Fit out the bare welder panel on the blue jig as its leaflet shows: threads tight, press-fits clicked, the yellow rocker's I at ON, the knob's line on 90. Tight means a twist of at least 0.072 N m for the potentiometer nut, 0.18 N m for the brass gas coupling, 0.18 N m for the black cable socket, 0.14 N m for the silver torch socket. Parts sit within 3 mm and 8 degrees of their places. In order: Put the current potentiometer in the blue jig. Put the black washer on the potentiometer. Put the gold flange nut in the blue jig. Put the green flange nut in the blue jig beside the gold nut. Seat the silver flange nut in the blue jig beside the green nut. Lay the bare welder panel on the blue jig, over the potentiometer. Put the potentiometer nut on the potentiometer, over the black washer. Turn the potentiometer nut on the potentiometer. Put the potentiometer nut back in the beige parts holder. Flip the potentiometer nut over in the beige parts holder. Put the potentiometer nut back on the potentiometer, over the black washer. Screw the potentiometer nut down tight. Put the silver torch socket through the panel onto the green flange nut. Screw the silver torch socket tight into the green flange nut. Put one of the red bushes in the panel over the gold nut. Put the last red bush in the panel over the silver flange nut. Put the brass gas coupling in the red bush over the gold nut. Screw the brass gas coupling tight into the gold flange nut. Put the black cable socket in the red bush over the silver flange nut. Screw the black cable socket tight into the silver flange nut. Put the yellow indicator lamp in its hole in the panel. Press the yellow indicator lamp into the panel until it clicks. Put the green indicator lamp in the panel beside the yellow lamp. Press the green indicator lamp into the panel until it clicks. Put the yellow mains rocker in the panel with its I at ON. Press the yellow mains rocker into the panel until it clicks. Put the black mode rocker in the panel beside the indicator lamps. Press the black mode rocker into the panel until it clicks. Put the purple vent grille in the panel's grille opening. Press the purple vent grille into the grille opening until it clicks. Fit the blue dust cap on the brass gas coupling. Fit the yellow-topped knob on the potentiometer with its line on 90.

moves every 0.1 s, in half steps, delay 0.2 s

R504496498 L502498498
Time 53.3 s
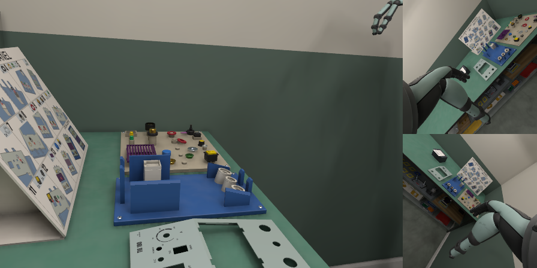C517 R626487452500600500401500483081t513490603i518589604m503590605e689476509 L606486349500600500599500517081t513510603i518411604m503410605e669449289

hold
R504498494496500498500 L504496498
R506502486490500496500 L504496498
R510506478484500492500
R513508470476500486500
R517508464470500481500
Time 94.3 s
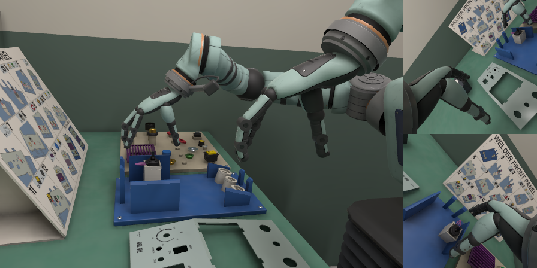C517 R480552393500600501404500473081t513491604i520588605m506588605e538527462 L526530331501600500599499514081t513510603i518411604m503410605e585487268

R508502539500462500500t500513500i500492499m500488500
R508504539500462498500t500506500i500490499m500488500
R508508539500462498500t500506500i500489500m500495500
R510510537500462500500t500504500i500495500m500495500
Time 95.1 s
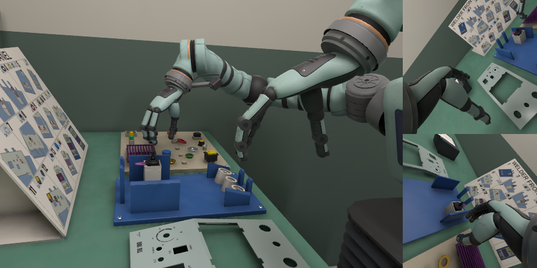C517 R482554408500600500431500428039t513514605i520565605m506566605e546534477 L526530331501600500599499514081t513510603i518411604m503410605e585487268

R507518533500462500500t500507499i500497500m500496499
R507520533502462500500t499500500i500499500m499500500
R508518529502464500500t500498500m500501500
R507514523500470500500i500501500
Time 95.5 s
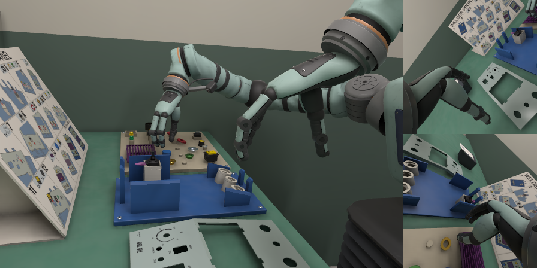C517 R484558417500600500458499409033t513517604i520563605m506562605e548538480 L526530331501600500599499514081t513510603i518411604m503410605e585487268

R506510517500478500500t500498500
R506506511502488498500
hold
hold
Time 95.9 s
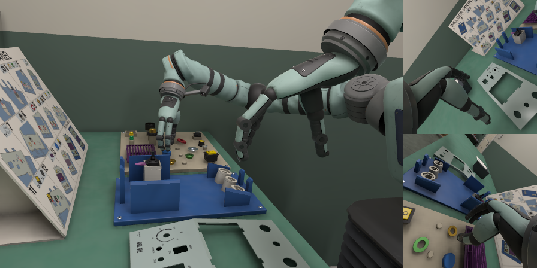C517 R485562422499600499480499402035t513516604i520563605m506563605e548540479 L526530331501600500599499514081t513510603i518411604m503410605e585487268

R502496500500500502500
hold
R502498500500500500500
hold
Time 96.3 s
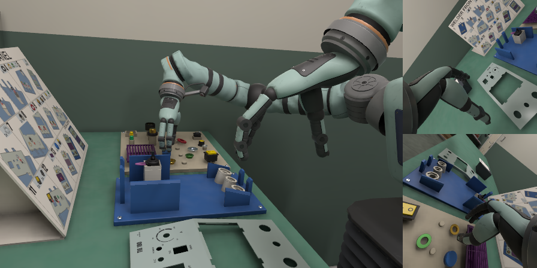C517 R485563423500600500482500402035t513515604i520563605m506563605e548540479 L526530331501600500599499514081t513510603i518411604m503410605e585487268

R502496500
hold
hold
R508512498
R512528498
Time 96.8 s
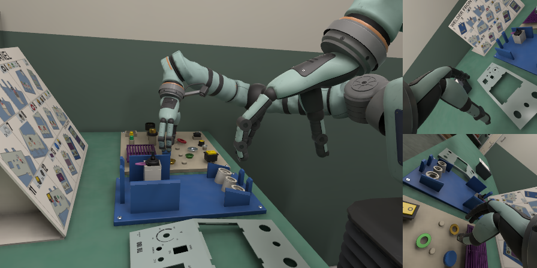C517 R485563423500600500482500402035t513515604i520563605m506563605e548540479 L526530331501600500599499514081t513510603i518411604m503410605e585487268

R510530500
R504526499
R502518500
R504512499
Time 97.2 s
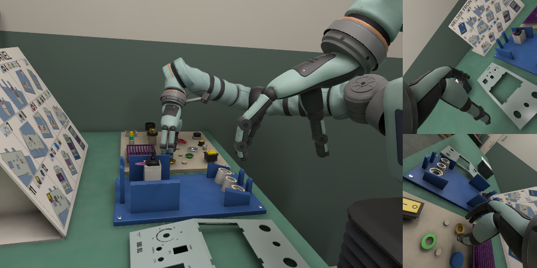C517 R486567423500600500482500402035t513515604i520563605m506563605e549543480 L527530331501600500599499514081t513510603i518411604m503410605e585487268

R504508499
R502504500
hold
hold
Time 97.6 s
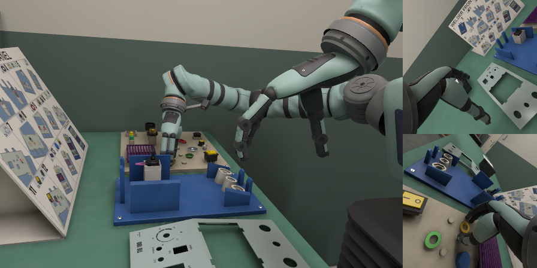C517 R487572423500600500482500402035t513515604i520563605m506563605e550545480 L526530331501600500599499514081t513510603i518411604m503410605e585487268

hold
Rt500506500i500495500m500495500
Rt500511500i500489500m500489500
Rt500512500i500488500m500488500
Rt500507500i500494500m500494500
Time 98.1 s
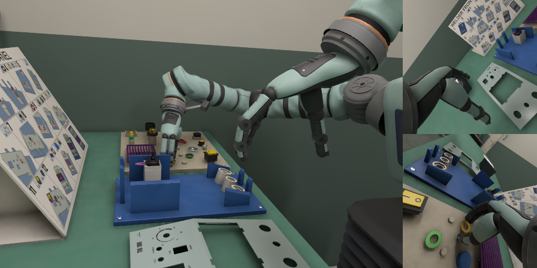C517 R487572423500600500482500402031t513518604i520561605m506561605e550545480 L526530331501600500599499514081t513510603i518411604m503410605e585487268

Rt500504499i500499499m500500499
R502498500t501510497i499497498m499499498
Rt501513496i499495498m499497498
hold
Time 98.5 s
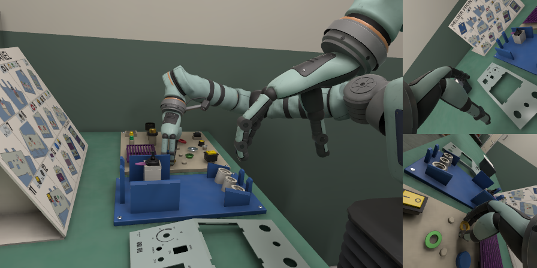C517 R487572423500600500482500402020t513523605i520555606m506555605e550545480 L527530331501600500599499514081t513510603i518411604m503410605e585487268

R502494500t501512496i499491498m500493498
R504488499
R504482499
R502476500
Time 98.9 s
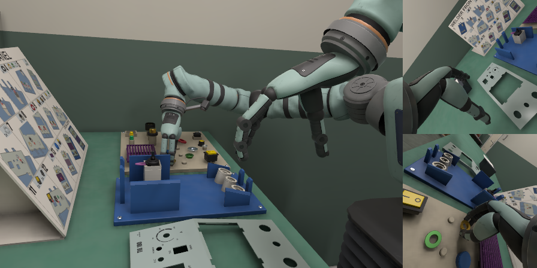C517 R486572423500600500482500402018t512525604i520556605m505554605e550545480 L526530331501600500599499514081t513510603i518411604m503410605e585487268

R512474489498510502500
R530474469497524505500
R544472456493532506500
R550472453491536506500
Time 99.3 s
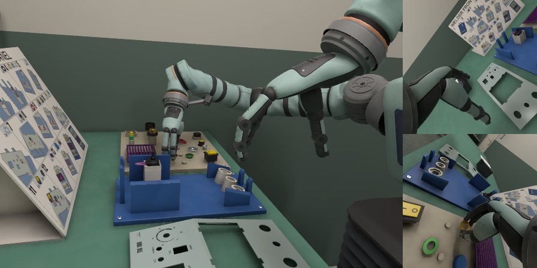C517 R487568422499600500479499402017t512524604i520555605m505553605e550543481 L526530331501600500599499514081t513510603i518411604m503410605e585487268

R549472451491536508500
R549474451493536507500
R549476451493536506500
R549482451493536506500e493498493
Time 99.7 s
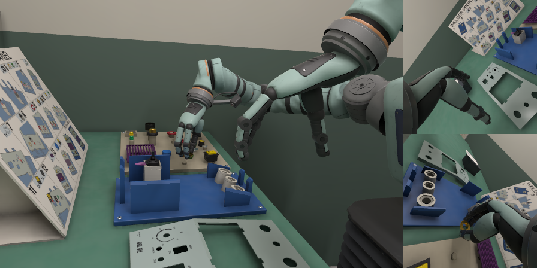C517 R498562410492600496451492413017t512524604i520555605m505553605e555541487 L527530331501600500599499514081t513510603i518411604m503410605e585487268

R551490449493536506500e487506484
R551498449491534506500
R551504449491534506500
R551508449493536506500
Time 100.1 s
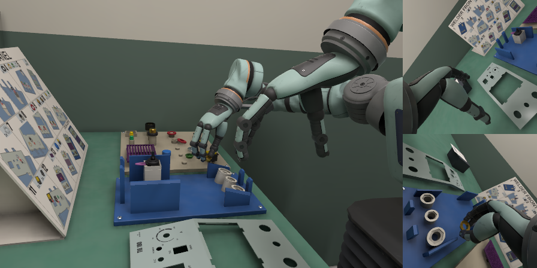C517 R509560399486599494430486430017t512524604i520555605m505553605e554539487 L526530331501600500599499514081t513510603i518411604m503410605e585487268

R551508449493536506500
R549508451493536506500
R543508459495530505500
R529508472495522505500
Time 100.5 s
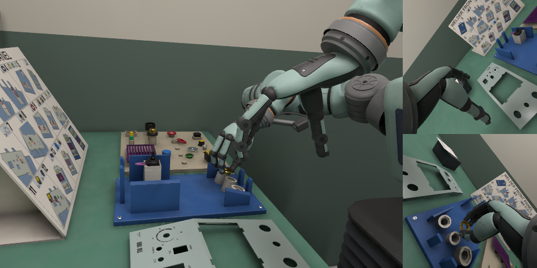C517 R519562388479598493415478452017t512524604i520555605m505553605e547541477 L526530331501600500599499514081t513510603i518411604m503410605e585487268

R517506484496514503500t502513497m500496499
R511502492500508500500
R507500496
R504498499500500500500
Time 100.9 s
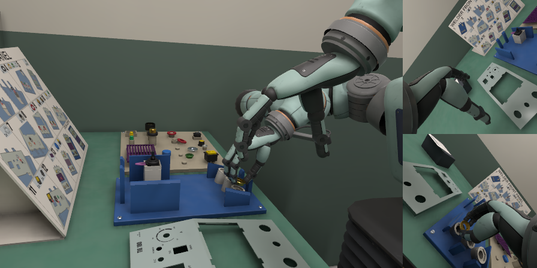C517 R524564383475597494409474466018t512524604i520555605m505554605e541542466 L527530331501600500599499514081t513510603i518411604m503410605e585487268

hold
hold
hold
hold
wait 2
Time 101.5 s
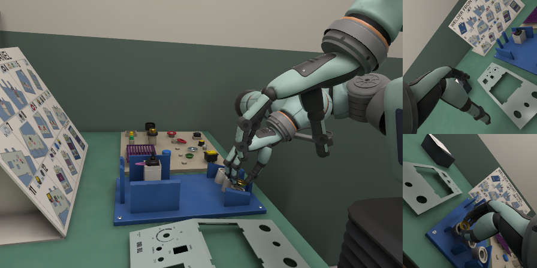C517 R525564382475597494409475467018t512524604i520555605m505554605e541542464 L527530331501600500599499514081t513510603i518411604m503410605e585487268

R502502502498502502500
R503506504
R502504502
R502502500
R502502500
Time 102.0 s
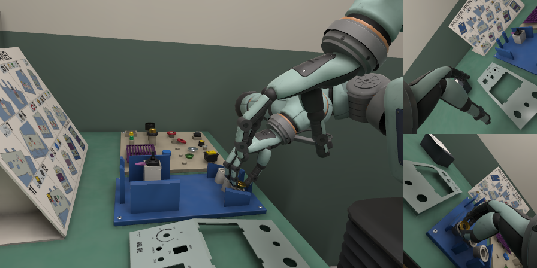C517 R525566383474596493409474467018t512524604i520555605m505554605e541544465 L527530331501600500599499514081t513510603i518411604m503410605e585487268

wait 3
Rt501507498i499496499m500498499
Rt501500500i500499500m500499500
Rt500499500i500501500m500501500
Rt500499500i500502500m500502500
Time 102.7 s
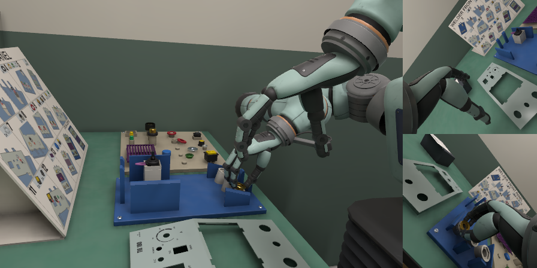C517 R525566382474596493409474467018t513524604i520555605m505554605e541544465 L527530331501600500599499514081t513510603i518411604m503410605e585487268

Rt500499500i500503500m500503500
Rt500498500i500503500m500503500
Rt500496500i500504500m500504500
Ri500502500
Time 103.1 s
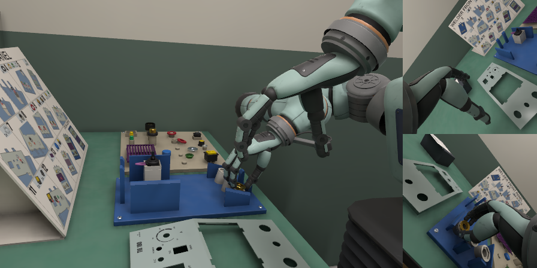C517 R525566382474596493409474467022t513522605i520557606m505556605e541544465 L527530331501600500599499514081t513510603i518411604m503410605e585487268

hold
Rm500501500
R502494502
R504490501
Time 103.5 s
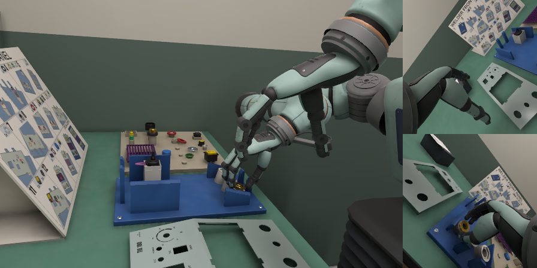C517 R525566382474596493409474467029t513519605i521560606m505560605e541544465 L527530331501600500599499514081t513510603i518411604m503410605e585487268

R506484501
R506482501
R506484501
R504488501
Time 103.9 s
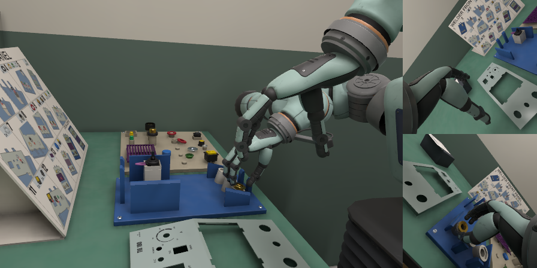C517 R525564383474596493409474467030t513518605i521560606m505560605e541543465 L527530331501600500599499514081t513510603i518411604m503410605e585487268

hold
hold
R504496499
hold
hold
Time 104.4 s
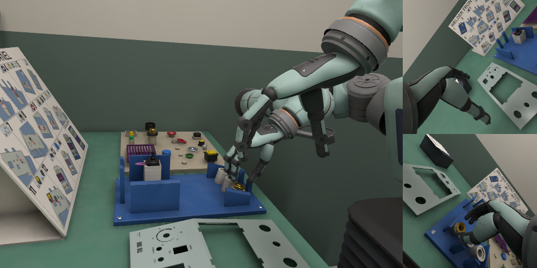C517 R525563383474596493409474467030t513518605i521560606m505560605e540541464 L527530331501600500599499514081t513510603i518411604m503410605e585487268

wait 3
Rt500506500i499494500m500495500
hold
Ri500493500m500495500
Rt500501500i500498500m500499500
